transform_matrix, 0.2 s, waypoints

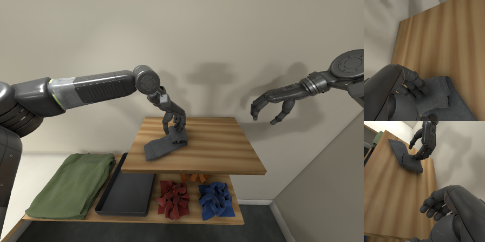R 445 -302 457, 5 12 -99, 34 93 13, 44, tips 15 17 125, 21 77 125, 4 76 126, -12 77 122, -28 79 109. L 458 34 392, -9 14 -99, -50 85 17, 35, tips 15 -22 124, 21 -72 126, 4 -72 125, -13 -72 122, -27 -74 109. Base. Head 0 35. Camera 80 -2 707, 81 0 -58, 0 -100 0
right matrix: -0.939 0.339 0.052 0.445 0.343 0.931 0.123 -0.302 -0.007 0.134 -0.991 0.457; gripper: 0.044; thumb: 0.015 0.017 0.125; index: 0.021 0.077 0.125; middle: 0.004 0.076 0.126; ring: -0.012 0.077 0.122; little: -0.028 0.079 0.109
left matrix: -0.864 -0.496 -0.085 0.458 -0.503 0.852 0.143 0.034 0.002 0.167 -0.986 0.392; gripper: 0.035; thumb: 0.015 -0.022 0.124; index: 0.021 -0.072 0.126; middle: 0.004 -0.072 0.125; ring: -0.013 -0.072 0.122; little: -0.027 -0.074 0.109
base: 0.000 0.000 0.000
head: 0.001 0.618

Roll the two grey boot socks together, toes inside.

right matrix: -0.939 0.340 0.043 0.444 0.343 0.933 0.112 -0.302 -0.002 0.120 -0.993 0.457; gripper: 0.045; thumb: 0.015 0.018 0.125; index: 0.020 0.076 0.125; little: -0.027 0.080 0.109
left matrix: -0.867 -0.490 -0.087 0.471 -0.498 0.853 0.155 0.016 -0.002 0.178 -0.984 0.402; thumb: 0.015 -0.021 0.124; little: -0.028 -0.073 0.109
